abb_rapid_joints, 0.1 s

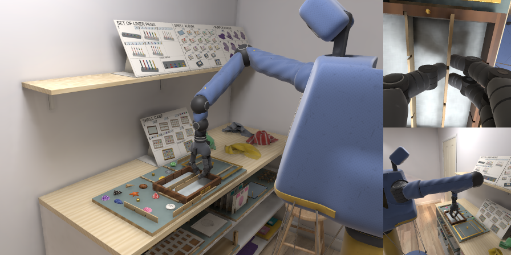R joints 103 29 -124 119 -62 -3 1, 616 -129 79, -2 -3 -100, -100 9 2, 0, tips 0 -11 175, 15 11 177, -15 11 177. Torso joints 778. Base. Camera -80 1105 772, 50 -81 -30, -85 -53 3
MoveAbsJ [102.6,29.3,-124.2,119.0,-62.0,-2.5,0.6], vmax, fine, tool0;
g_MoveTo 0.0;
Set_thumb [0.0,-10.7,175.0];
Set_index [15.2,11.2,177.3];
Set_middle [-15.2,10.7,177.2];
Set_torso [777.9];
Set_base [0.0,0.0,0.0];

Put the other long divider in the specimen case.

MoveAbsJ [102.2,29.4,-124.4,118.8,-61.8,-2.9,0.4], vmax, fine, tool0;
Set_thumb [0.0,-2.6,171.5];
Set_index [15.2,3.4,174.7];
Set_middle [-15.2,1.6,173.2];
